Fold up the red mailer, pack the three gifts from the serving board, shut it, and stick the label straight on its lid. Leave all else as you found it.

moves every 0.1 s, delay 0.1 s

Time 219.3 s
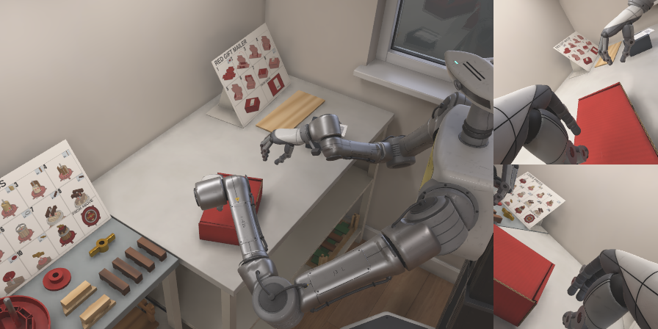C540 R527779589466594509409465524025t515530634i525571636m507571635r489572631e639783604 L485774530505597522512521403009t516468634i517432636m507453581r489456572e523745420

hold
hold
hold
hold
hold
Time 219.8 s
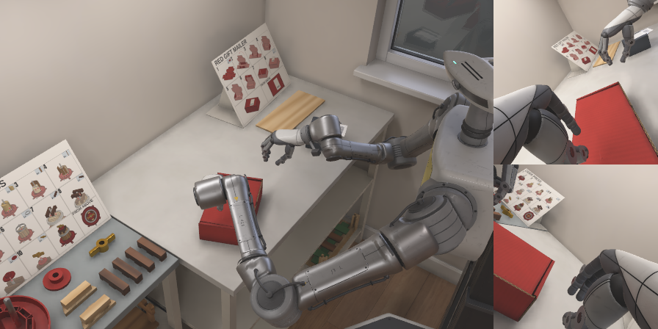C540 R527780590467594509409466525025t515530634i525571636m507571635r489572631e641783604 L485775532506598521511521403009t516468634i517432636m507453581r489456572e524745420

hold
hold
hold
hold
Re498503494
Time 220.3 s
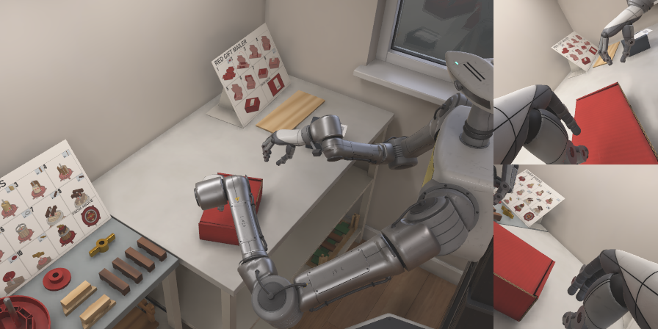C540 R527781590467594509409466525025t515530634i525571636m507571635r489572631e641783604 L484775532506597521511521403009t516468634i517432636m507453581r489456572e524745420

Re495512479
Re493520466
Re490521459
Re489519457
Re488516456
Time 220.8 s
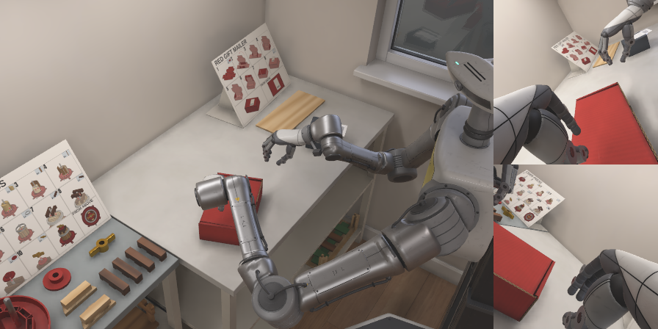C540 R527780590467594508409466525025t515530634i525571636m507571635r489572631e638792587 L485775532506597521511521403009t516468634i517432636m507453581r489456572e524745420

Re489511465
hold
hold
hold
R522500514501500503500 L499499500
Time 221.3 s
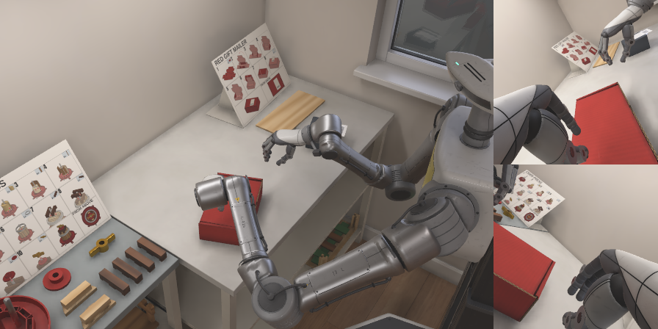C540 R527780590467594509409466525025t515530634i525571636m507571635r489572631e636795578 L485775532506597521511521403009t516468634i517432636m507453581r489456572e524745420

R543501527502501506500 L497499499500500499500
R554501534502501507500 L498498499500499498500
R554501535502501507500 L498498499
R553501535502500507500 L496499498499499499500
R552501535503500507500 L495500498499500499500
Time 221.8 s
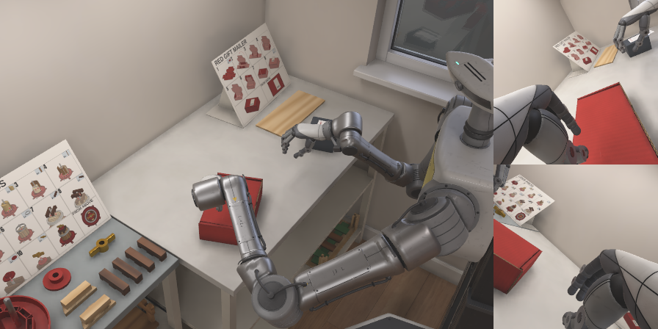C540 R548781605458590512414456525025t515530634i525571636m507571635r489572631e666795583 L483775531508597521513520403009t516468634i517432636m507453581r489456572e523744421

R552501534503501507500 L496499498499500498500
R552502534502501508500 L497499498
R553502534502501508500 L496499498500499499500
R553501534502501507500 L496499498500499499500
R552501533503501507500 L496499498500499498500
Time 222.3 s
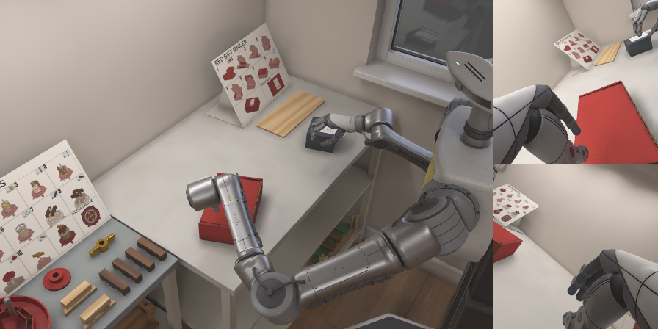C540 R571781622447583515420445523025t515530634i525571636m507571635r489572631e695788583 L481775530510597520514519403009t516468634i517432636m507453581r489456572e523743422

R551502534503501507500 L496500498
R551503534502501507500 L496500498499500499500
R552502534502501507500 L496499498499500499500
R552501533503501507500 L496499498500499498500
R548501531503501507500 L496499498
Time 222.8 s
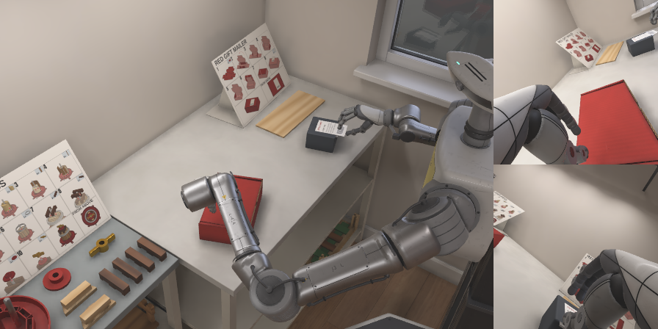C540 R600782642436574519429433522025t515530634i525571636m507571635r489572631e730759587 L478775530513597520515518403009t516468634i517432636m507453581r489456572e522742423

R530500519
R511500507 L499499498499500500500
hold
R500499498 L500500498500500500500
R499501498501500502500
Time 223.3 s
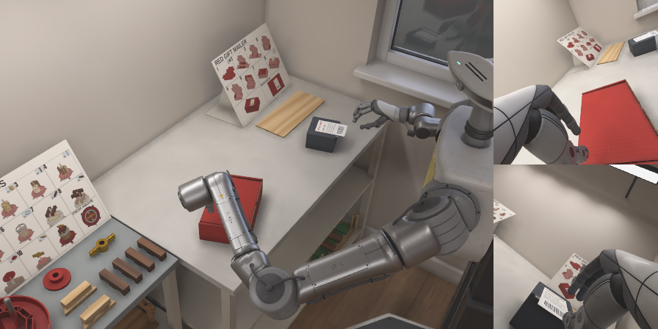C540 R610782650433571521432429521025t515530634i525571636m507571635r489572631e735748591 L477775529514597519516517403009t516468634i517432636m507453581r489456572e522742424

R495516501503500511500
R489530503506500520500e481518512
R485530505506500518500e476522515
R482520506504500511500e476521513
R479510506502500505500e478519510 L500499499
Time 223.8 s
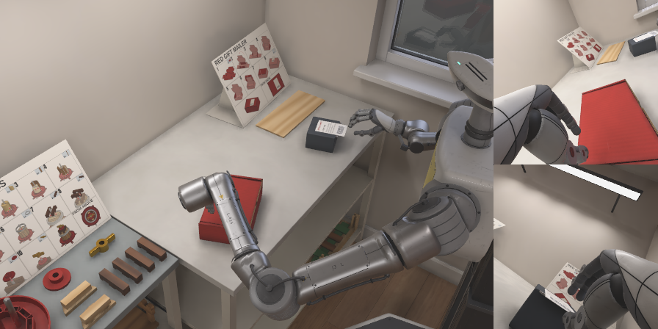C540 R606791651420554525448416516025t515530634i525571636m507571635r489572631e729754594 L477775529514597520516517403009t516468634i517432636m507453581r489456572e522742423

R480503505t500502500i500497500m500499500r500498500e482515508
R488500502t501506500i500494500m500495500r500495500e489509504
R496499500i500494500r500495500e496503501
Rt501505500i500493500m500495500r500495500e499501500
Rt501505500i500494500m500495500r500495500
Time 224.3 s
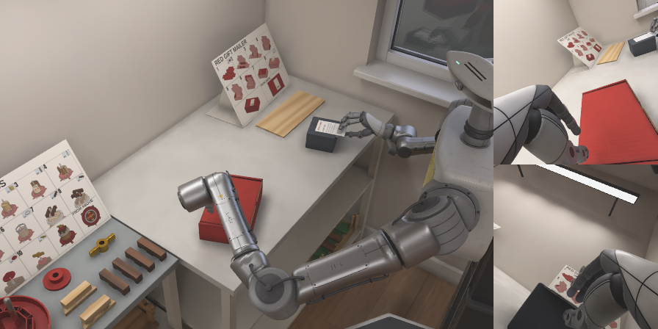C540 R598794653417550526452413515015t516535634i525566636m507567635r489567631e722760597 L477775529514597520516517403009t516468634i517432636m507453581r489456572e522742423

Rt501504500i500493499m500495500r500495500
Rt501504500i500493499m500495500r500494500
Rt501504500i500498500m500495500r500494500
Rt501504500m500495500r500494500
Rt501505500m500499500
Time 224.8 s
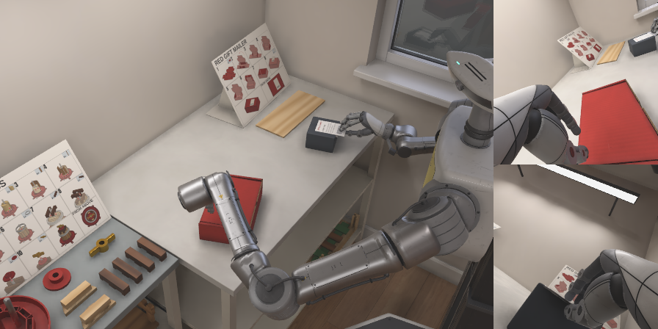C540 R598794653417550526452413515003t517540635i526560636m507560636r489558632e722760597 L477775529514597520516517403009t516468634i517432636m507453581r489456572e522742423

Rt500503499i499496499m500498499r500496500
Rt501509497i499493498m500497498r500497499
Rt501513495i498490497m500495498r500496498
Rt502516494i498491496r500496498
Rt501514495m499495498
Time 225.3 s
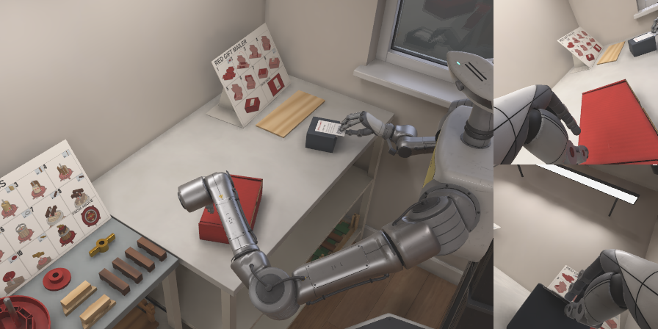C540 R598794653417550526452413515001t517542634i525559636m507559636r488556632e722760597 L477775529514597520516517403009t516468634i517432636m507453581r489456572e522742424

Rt501513495i498491496
Rt501512496
Rt501512496
Rt500512496
Rt500512496
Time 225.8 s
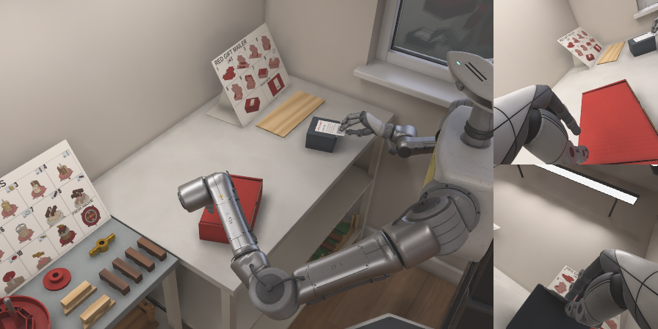C540 R598794653417550526453413514000t517543634i525558636m506559636r488556632e722760597 L477775529514597520516517403009t516468634i517432636m507453581r489456572e522742424

Rt500512496e497512490
Rt500512496e493522481
Rt500512496e491526477
Rt500512496e489525479
Rt500512496r501496498e488523480
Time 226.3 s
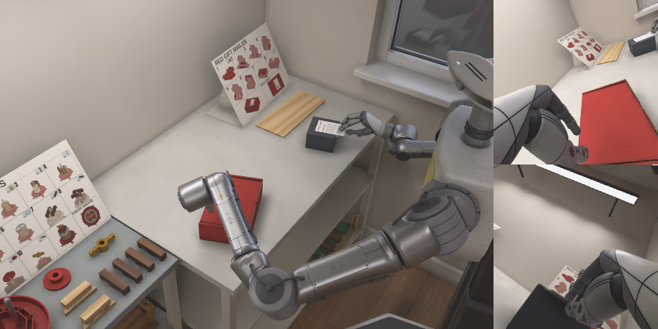C540 R598793653417550526452413514000t517543634i525558636m506559636r488556632e720766591 L477775529514597520516517403009t516468634i517432636m507453581r489456572e522742424

Rt499512496e487522481
Rt499511496e486521482
Rt499511496r500496498e485521483
Rt499511496e484520483
Rt499511496e482519483
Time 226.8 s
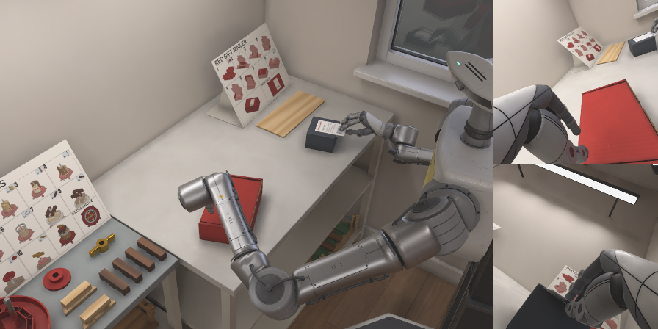C540 R598793653417550526452413514000t517543634i525558635m506559636r489556631e715777582 L477776529514597520516517403009t516468634i517432636m507453581r489456572e522742424

Rt499512496e480519483
R500499499t499511496r500497499e481517485
R500494499t499511496e490510493
R500487499t499511496i499492497
R501479499t498511496r500496498
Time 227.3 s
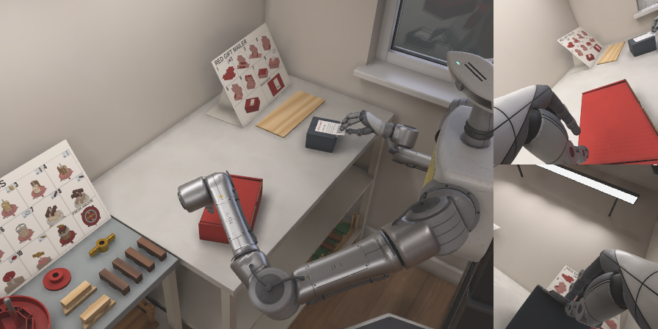C540 R598791653417550526452413515000t517544634i525557635m506558635r489555631e707785575 L477776529514597520516517403009t516468634i517432636m507453581r489456572e522742423

R504473498t498511496
R506468497t498510496m500496498r499500500
R506466496t498510496r500501501
R504466495t498510496
R499468491t498510496
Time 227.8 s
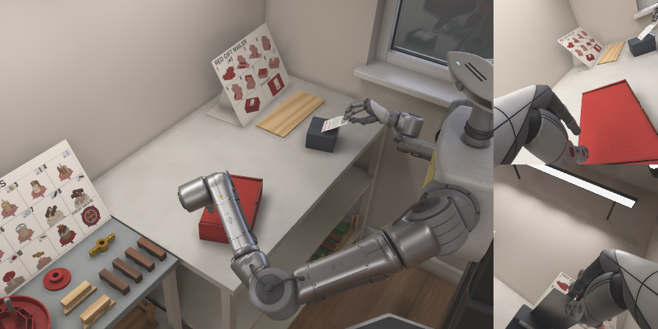C540 R600778652418550526452414515000t518545633i525556635m506558635r489553631e714780578 L477775529514597520516517403009t516468634i517432636m507453581r489456572e522742423

R483478480t497510496r500499500
R467490470501499501500t497510496
R457496463501498501500t497510497
R455499461501497500500t497510497
R455499461t497510496r500499500
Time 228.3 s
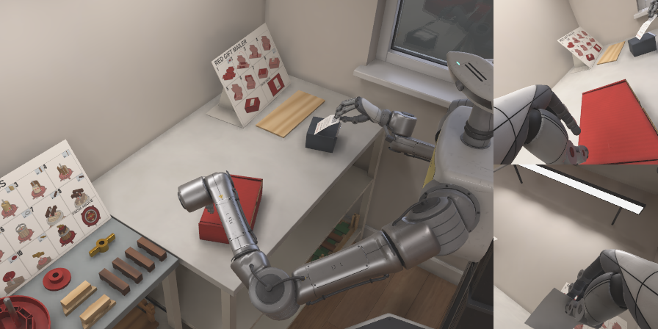C540 R583770637417550524452413513000t518545634i525556635m506558635r489553631e710781580 L477776529514597520516517403009t516468634i517432636m507453581r489456572e522742424

R455499461500498500500t497510496
R455498461500498500500t497510496
R454499461501497500500t497510496
R454499461t496510496r500499500
R454499461500498500500t496510496
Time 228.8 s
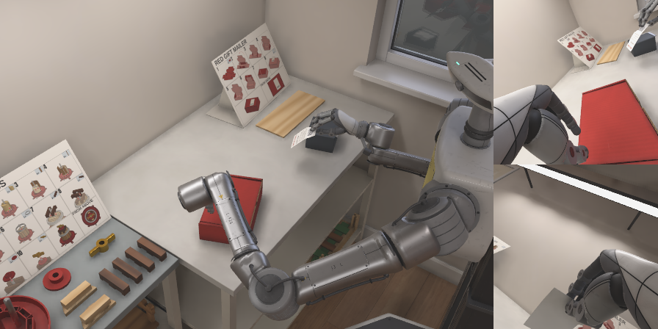C540 R560770617416550522451413511000t518544633i525556635m506557635r489552631e694789582 L477775529514597520516517403009t516468634i517432636m507453581r489456572e522742423

R455499461500497500500t496510496e460510508
R455499462t496510496e459509508
R455499462501497500500t496510496e456510503
R455499462t496510496
R455499461500497499500t496510497
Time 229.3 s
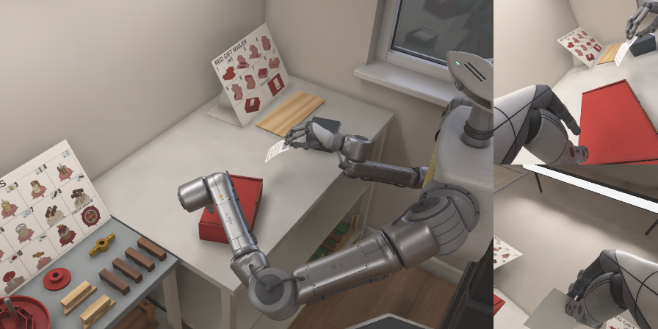C540 R536770597415549520451413509000t518544633i525556635m506557635r489551631e672795582 L477776529514597520516517403009t516468634i517432636m507453581r489456572e522742423

R455499461t496510497
R455499462501498500500t495510496
R455499462501498500500t495510496e451505483
R456499462500497500500t495510496e453501485
R460499463t495510496e457497493
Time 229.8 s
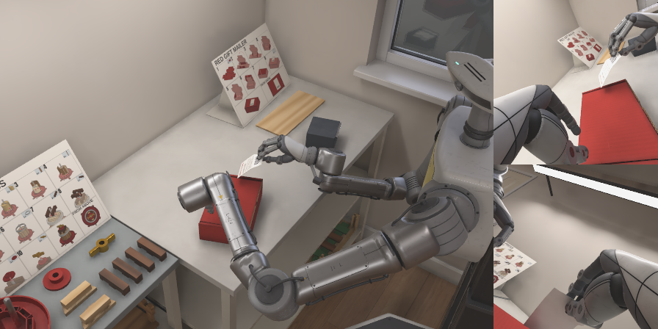C540 R514770578415550518450413506000t518544633i525556635m506557635r489551631e652798575 L477776529514597520516517403009t516468634i517432636m507453581r489456572e522742423

R470500465500498500500t495510496e466495500
R480501467t495510496e475494506
R488502469t495510496e480493508
R492502473t495510496e483493509
R496501484t495510496e489495507
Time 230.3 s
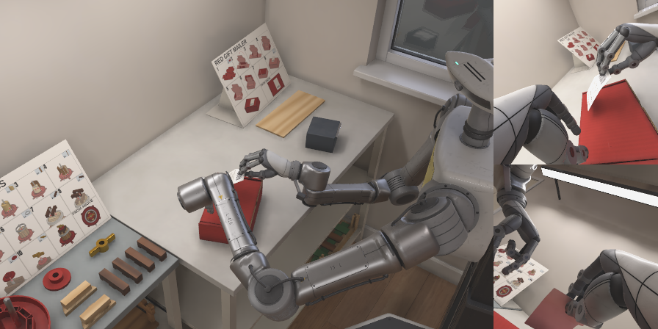C540 R501771559415550516450413505000t518544633i525556635m506557635r489551631e635795575 L477775529514597520516517403009t516468634i517432636m507453581r489456572e522742423

Rt495510496
Rt495510496
R502498501500500500500t495510496
Rt495510496
R501499500t495510496
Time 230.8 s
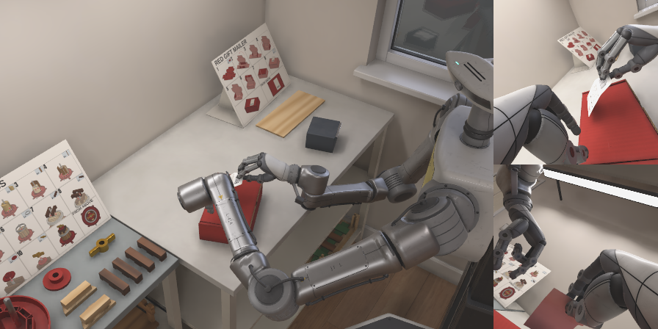C540 R501771558415550516450413505000t518544633i525556635m506557635r489551631e634795576 L477776529514597520516517403009t516468634i517432636m507453581r489456572e522742423

Rt495510496 L502499503499501500500
R499502500499501500500t495510497e497500500 L504501512496504502500
R498504500497502501500t495510497e496499501 L506504522492507504500
R498506500496502501500t495510496e495499501 L507505528491509504500
R498506501497502501500t495510496e496499501 L507505528491509504500
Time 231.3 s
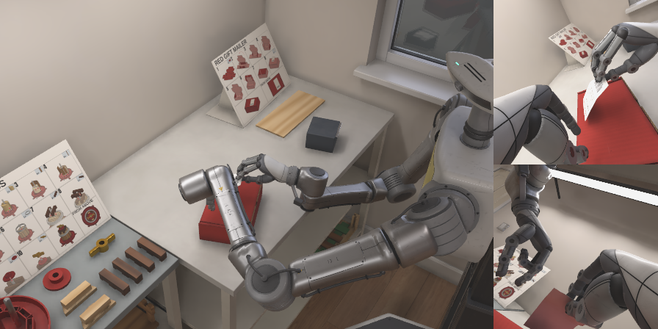C540 R500772557415550516451413508000t518544634i525556635m506557635r489551631e633795576 L478777535512599512509511401009t516468634i517432636m507453581r489456572e520740429

R498506500498502501500t495510496 L507504524492507504500
R499507499498501500500t495510496 L505502518494505503500
R502509499t495510496 L503500509496503502500
R505511499t495510496 L502499503
R508512499t495510496
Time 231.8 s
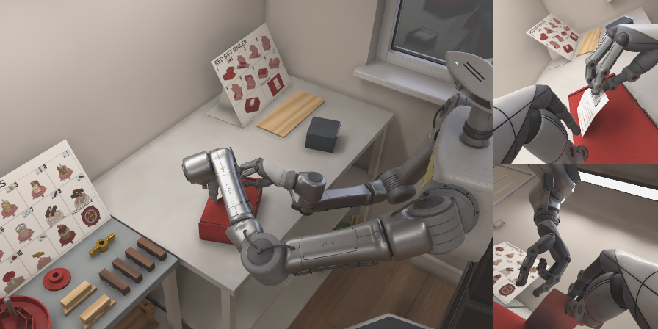C540 R499777557415550516451414512000t518544633i525556635m506557635r489551631e633795574 L479779543509600499498500400009t516468634i517432636m507453581r489456572e517736444

R509512498t495510496 L502500501t500501500i500498500
R508511498t495510496i499495498 L503502507t500502500i500497500
R506510499t495510496 L505506515
R505509500t495510496 L507509523
R504509500t495510497 L508511528
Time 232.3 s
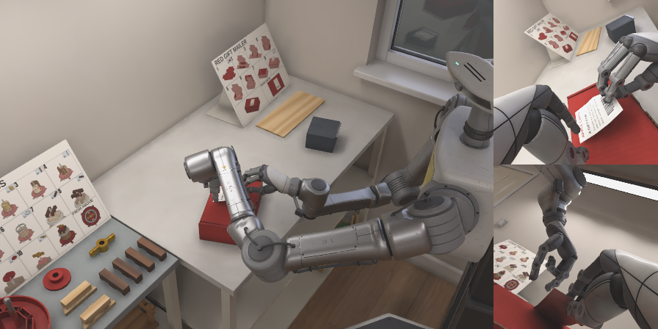C540 R502783557415550516451414512000t518544633i525556635m506557635r489551631e638796574 L481782549509600499498500400012t515469634i517430636m507453581r489456572e518737449

R504508499t495510497 L509512530
R503507499t495510496 L508513528
R502504499t495510496 L506513518
Rt495510496i498494498 L504513507
R501500499t495510496 L503514501
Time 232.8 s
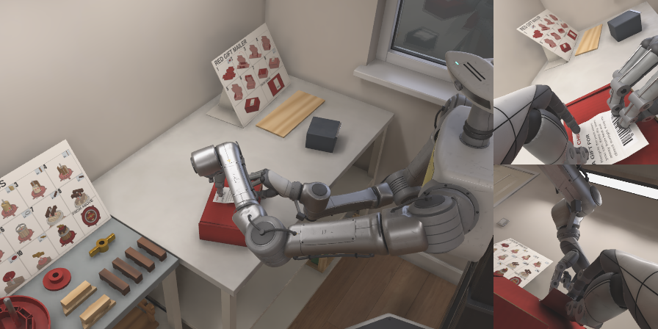C540 R503787557415550516451414512000t518544633i525556635m506557635r489551631e639797574 L484789561509600499498499400012t515469634i517430636m507453581r489456572e521739460

Rt495510497 L502513499
R501499500t495510497 L502509499
Rt495510496 L502509498500500500500i499498500
Rt495510496
Rt495510496r500499500 L501509498
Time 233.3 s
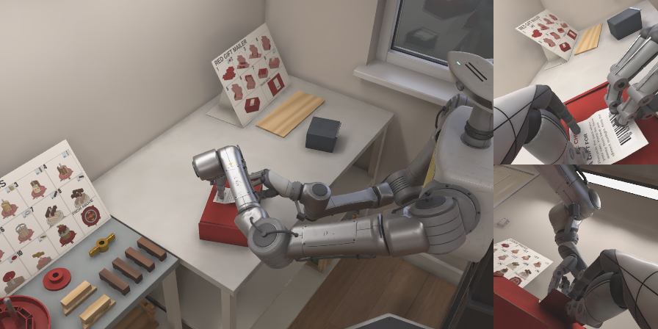C540 R503787557415550516451413512000t518544634i525557635m506557635r489551631e639796574 L484791561508600501498501400012t515470634i517431635m507453581r489456572e521741460

Rt495510496
Rt495510496 Li499498501
Rt496507498i499495499m500497499 Li499497501
Rt499502500i500499500m500499500 Li498497501
Rt500499500i500501500m500501500r500501500
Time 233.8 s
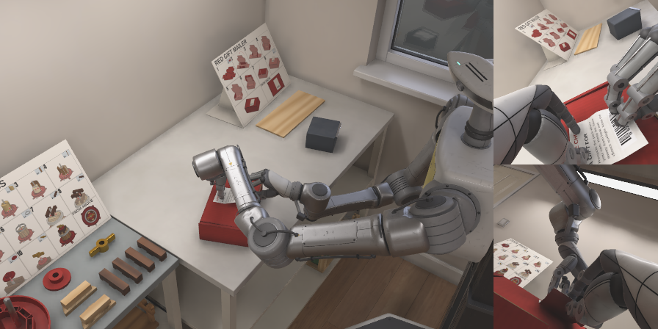C540 R503787557415550516451413512000t517544634i525556636m506557635r489550631e639797574 L484791561508600501498501400012t515470634i517431635m507453581r489456572e521741461

Li498496501
Ri500501500m500501500r500502500
Rt500499500i500502500m500502500r500502500 Lt500499501
Rt499496500i500504500m500504500r500504500 Li498495501
Rt498491500i500509500m500508500r500509500
